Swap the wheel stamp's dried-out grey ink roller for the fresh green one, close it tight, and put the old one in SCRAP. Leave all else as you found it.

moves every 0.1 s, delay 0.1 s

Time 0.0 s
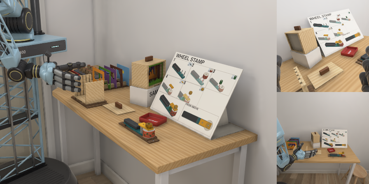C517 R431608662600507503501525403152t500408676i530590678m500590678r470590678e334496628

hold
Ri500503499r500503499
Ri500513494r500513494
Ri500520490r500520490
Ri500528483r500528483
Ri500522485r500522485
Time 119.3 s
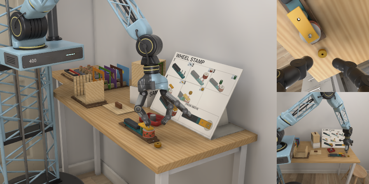C517 R516630570507599485599495515036t500469676i530623658m500529678r470624657e440481618

R503517488506460507500
R503517488506461506500
R503516489505465504500
R501513492504474503500
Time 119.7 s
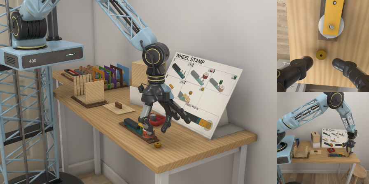C517 R518637565502600496573501569036t500469676i530623658m500529678r470624657e436495602

R501508495503483502500
hold
hold
R500500500500500499500
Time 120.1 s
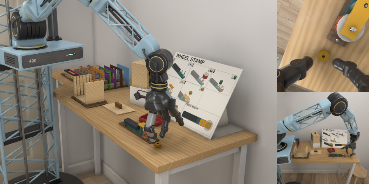C517 R518640563500600500556500583036t500469676i530623658m500529678r470624657e435500599

R500500500
hold
R500503500
R500511501
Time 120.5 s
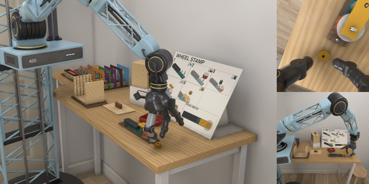C517 R518640563501600500556500583036t500469676i530623658m500529678r470624657e435500598

R500517501500500501500t500503500m500497500
R500515500t500505500m500495500
R500510501t500505500
Rt500505500m500495500
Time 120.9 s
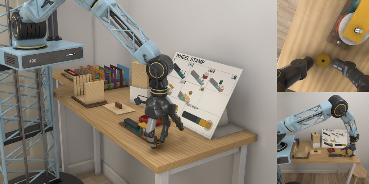C517 R518647563499600500556500583030t500472676i530623658m500525678r470624657e437504597

R500501500t500505500m500495500
Rt500503499i500501499m500496499r500499501
Rt500505498i500498501m500492497r500495505
Rt500507498i500494505m500489496r500493506
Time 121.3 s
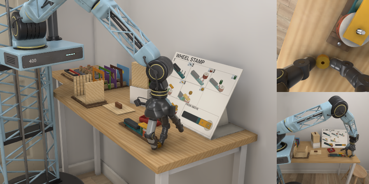C517 R518647563500600500556500583024t500475676i530623659m500522678r470624657e437504598

Rt500507498i500492507r500493506
R500496501t500508498i500493505m500489497r500492506
R500487501i500494504r500492506
R498477506t500507498i500495503r500492506
